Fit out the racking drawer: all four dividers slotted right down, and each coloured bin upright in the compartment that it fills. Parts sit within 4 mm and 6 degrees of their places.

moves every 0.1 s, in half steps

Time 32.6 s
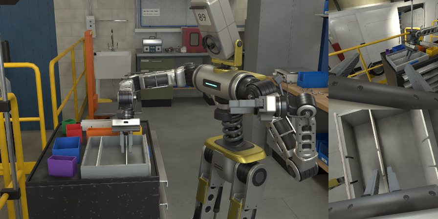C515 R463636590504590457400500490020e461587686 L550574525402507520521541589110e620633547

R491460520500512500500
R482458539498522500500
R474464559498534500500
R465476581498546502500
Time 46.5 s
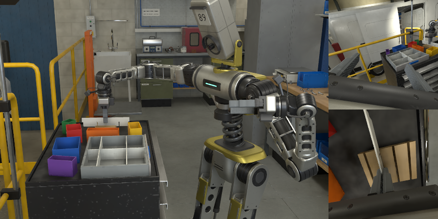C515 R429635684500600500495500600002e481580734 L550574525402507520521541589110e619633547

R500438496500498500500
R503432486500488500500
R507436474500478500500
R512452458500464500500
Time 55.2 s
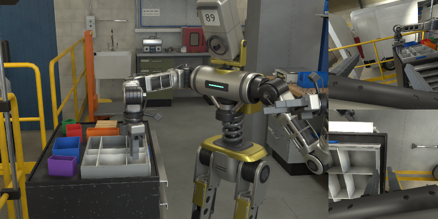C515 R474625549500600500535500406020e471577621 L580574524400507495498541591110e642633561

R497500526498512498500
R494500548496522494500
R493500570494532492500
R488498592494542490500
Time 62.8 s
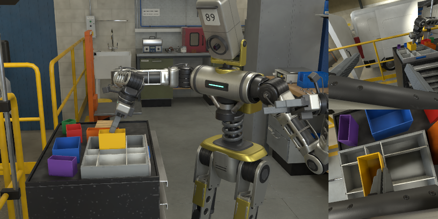C515 R449616590458591496490500600002e452576661 L580574523400507495498541591110e641633561

R500530500
R500534500
R500532500
R500536500
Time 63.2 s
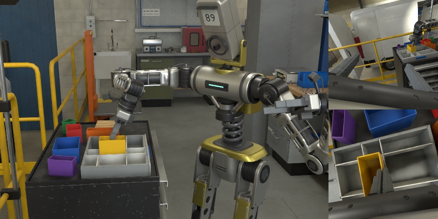C515 R449622590458591496490500600002e452577661 L580574523400507495498541591110e642633561

R500540500
R500538500
R500530500
R500518500
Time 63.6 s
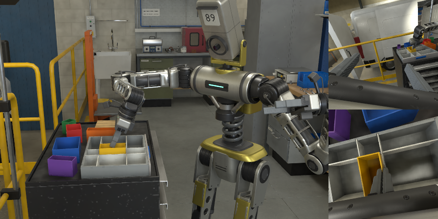C515 R449631590458591496490500600002e452581662 L580574523400507495498541591110e642633561

R500508500
R500504500
hold
hold
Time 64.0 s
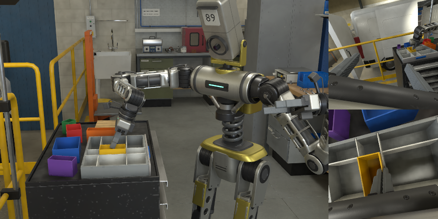C515 R449631590458591496490500600002e452582662 L580574524400507495498541591110e642633561

hold
hold
hold
R500502500500500498518
hold
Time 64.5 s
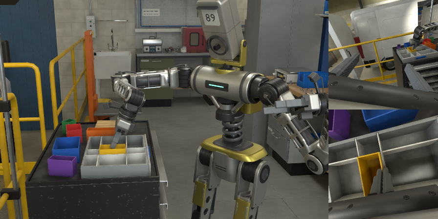C515 R449631590458591496490500600010e452582662 L580574524400507495498541591110e642633561

R500500500500500500500
hold
hold
hold
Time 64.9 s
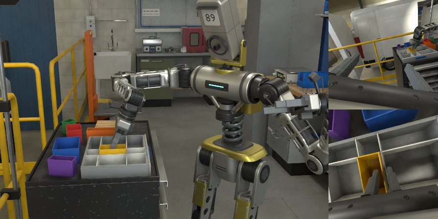C515 R449631590458591496490500600020e452582662 L580574523400507495498541591110e642633561

R500490500
R498478500
R492464504
R480458509
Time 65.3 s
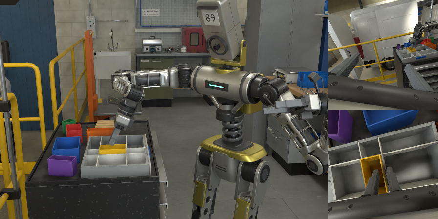C515 R448626590458591496490500600020e452580662 L580574523400507495498541591110e642633561

R461460520500498502500
R441466530500496504500
R418482539500496504500
R404496546500496504500
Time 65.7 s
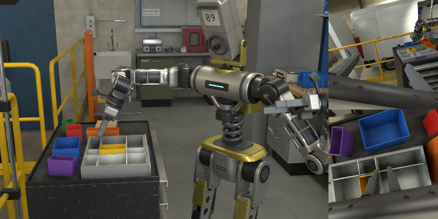C515 R434620597456590494488500599020e451577670 L580574523400507495498541591110e642633561

R396506552500496506500
R394508552500496506500e504500558
R396510550500496506500e504496546
R404510546498496506500
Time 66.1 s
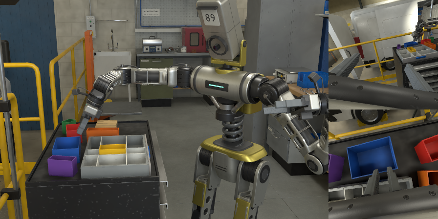C515 R411622608453588493485500599020e452577682 L580574524400507495498541591110e642633561

R420512539
R439512530500498504500
R463512519
R482510509
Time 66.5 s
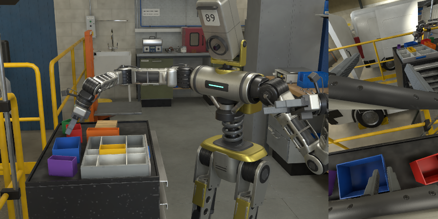C515 R400625614451587492483500599020e452578686 L580574523400507495498541591110e642633561

hold
R498502500
hold
R500500500
hold
R500506500
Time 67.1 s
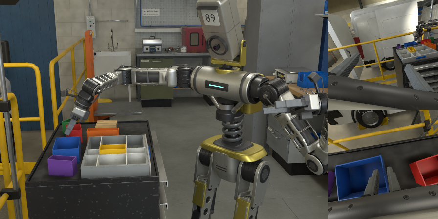C515 R400625614451587492483500599020e452579686 L580574523400507495498541591110e642633561

R500514500
R500526500
R500530500
R500526500
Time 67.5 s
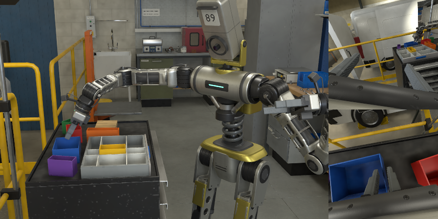C515 R400630614451587492483500599020e452580686 L580574523400507495498541591110e642633561

R500516500
R500508500
hold
hold
R500500500500500500480
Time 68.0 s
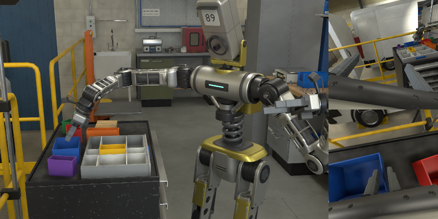C515 R400632614451587492483500599020e452581686 L580574523400507495498541591110e642633561

hold
hold
hold
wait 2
R500490500
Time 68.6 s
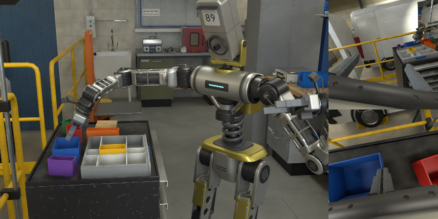C515 R400632614451587492483500599002e452581686 L580574523400507495498541591110e642633561

R502476500
R500452498
R500434500
R502414500
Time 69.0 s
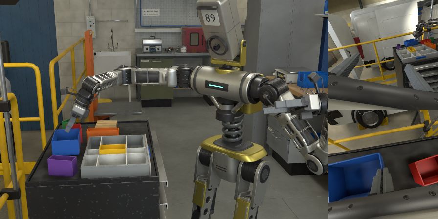C515 R400621614451587492483500599002e452578686 L580574523400507495498541591110e642633561

R506406500
R520416503
R536436509500502500500
R559462516498504500500e507484528
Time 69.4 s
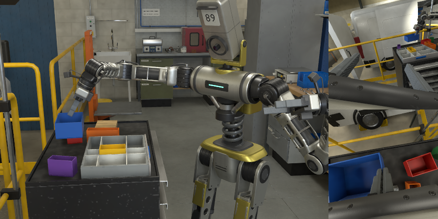C515 R405605615451587492484500599002e453573687 L580574523400507495498541591110e642633561

R581486521498504500500e509492534
R599508526500504500500e510500538
R609522529500504500500e511508536
R611528529500506498500e511504534
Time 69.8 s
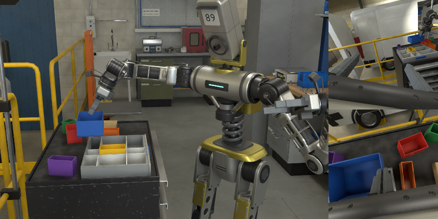C515 R427607621450586493487500599002e455573695 L580574523400507495498541591110e642633561

R605530528500506498500e507508522
R587528524e506506512
R567526517500502498500
R542522510
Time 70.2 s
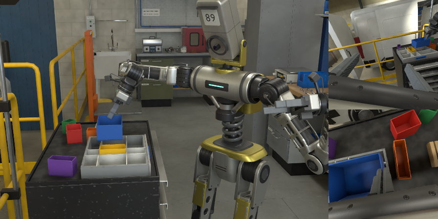C515 R444612625451587495489500599002e456574698 L580574524400507495498541591110e642633561

R522514505500502498500
R510508502
hold
R500500500
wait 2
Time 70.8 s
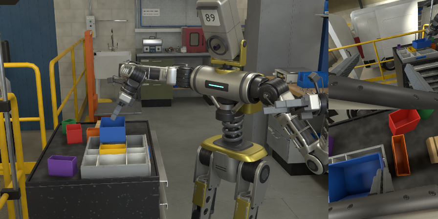C515 R445614626451587495490500600002e456574698 L580574523400507495498541591110e642633561

R500504500498500500500
R500512500
R500524500498500502500
R500532500
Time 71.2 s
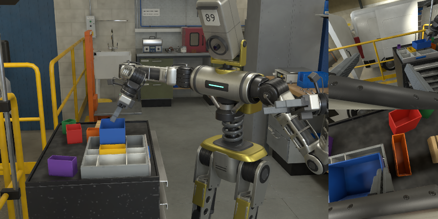C515 R445616626451587495490501600002e456575699 L580574523400507495498541591110e642633561

R502534500
R500532500
R500536498
R500538500
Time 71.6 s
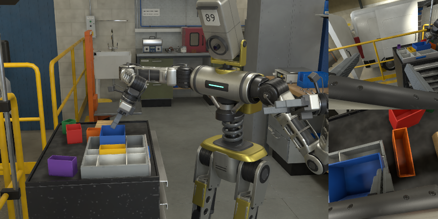C515 R445624626450587494490501600002e456578699 L580574523400507495498541591110e642633561

R502536500
R502528500
R500518500
R500510500
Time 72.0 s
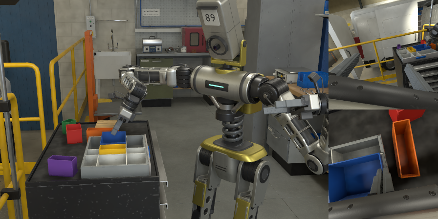C515 R445630626450587494490501600002e456580699 L580574523400507495498541591110e642633561

R500504500
hold
hold
R500500500500500500518
hold
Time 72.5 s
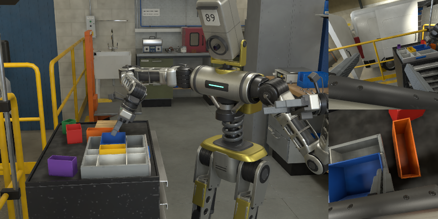C515 R445631626451587494490501600004e456580699 L580574524400507495498541591110e642633561

hold
hold
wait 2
R500490500
R498478500
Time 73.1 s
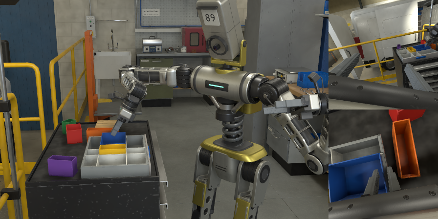C515 R445630626450587494490501600020e456580699 L580574523400507495498541591110e642633561

R486468503500498500500
R468466507500496500500
R443468512500494500500
R423474519500492500500
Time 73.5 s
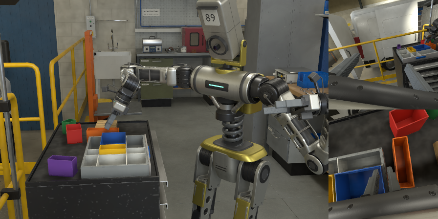C515 R437623628451587493487501599020e458578703 L580574523400507495498541591110e642633561

R405486524500488500500
R391498526500486500500
R387506527500488500500
R393508526500488502500
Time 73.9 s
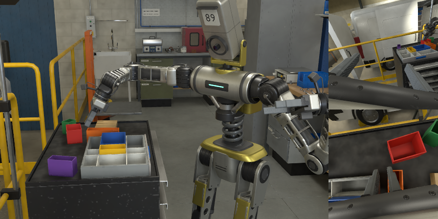C515 R414622633452587489478501598020e461578709 L580574523400507495498541591110e642633561

R413510520500490502500
R433510515500492502500
R458510508500494502500
R478510505
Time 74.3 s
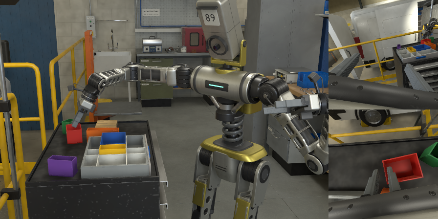C515 R401624636452587486472500596020e461578708 L580574523400507495498541591110e642633561

hold
R498502500500500500500
hold
hold
R502508500
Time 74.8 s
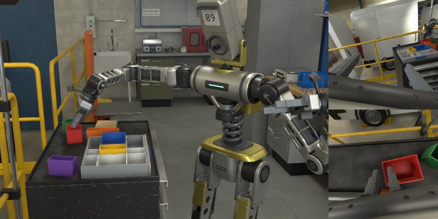C515 R400625636452587486472501596020e461578708 L580574523400507495498541591110e642633561

R502516500
R500526500e498498500
R500530500e498498498
R500524500
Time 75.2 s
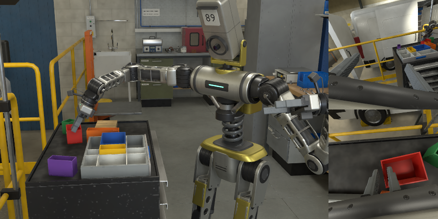C515 R401630636452587486472500596020e461578708 L580574523400507495498541591110e642633561

R500516500
R500508500
hold
hold
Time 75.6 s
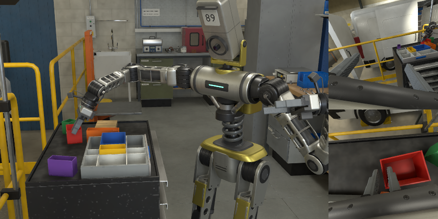C515 R401632636452587486472500596020e461579708 L580574523400507495498541591110e642633561

R500500500500500500480
hold
hold
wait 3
R500488500
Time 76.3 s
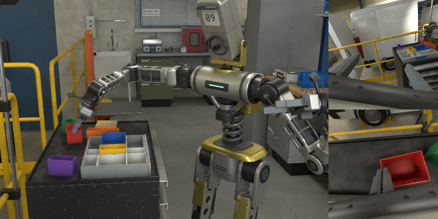C515 R401632636452587486472500596002e461579708 L580574523400507495498541591110e642633561

R500476500
R500454500
R500436500
R502416498
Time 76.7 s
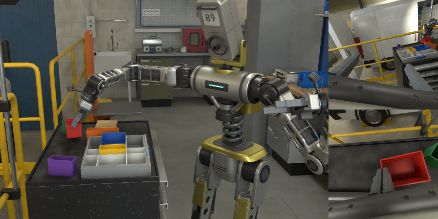C515 R401623636452587486472501596002e461577708 L580574524400507495498541591110e642633561

R504408496
R513414487
R523430473500502500500
R540454454500504500500
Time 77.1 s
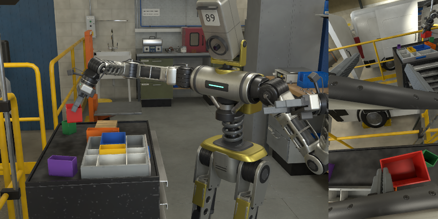C515 R403605634452587486473501596002e459574705 L580574524400507495498541591110e642633561

R555476438502504500500e482484457
R567494425502504500500
R575506417500506500500
R580512413500506500500
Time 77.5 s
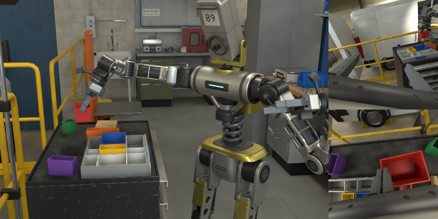C515 R415603621451587488476500597002e455572694 L580574524400507495498541591110e642633561

R580512411500504500500
R580512411500504500500
R580512413500506500500e492488404
R580512413500506500500
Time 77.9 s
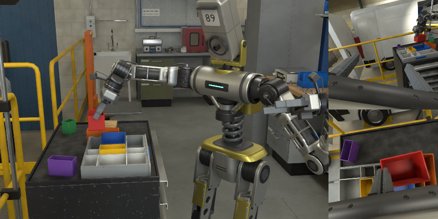C515 R434606599451587490480500598002e451571675 L580574524400507495498541591110e642633561

R578510413500506500500
R580512413
R580512413498504500500e522486395
R580510413498506500500e532476395
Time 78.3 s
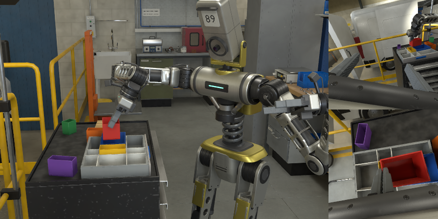C515 R451608581450587492484500599002e454569652 L580574523400507495498541591110e642633561

R580510413500506500500e542470398
R577514417500504500500e550474402
R571512421500504500500e554488410
R559514434500504500500e547502430
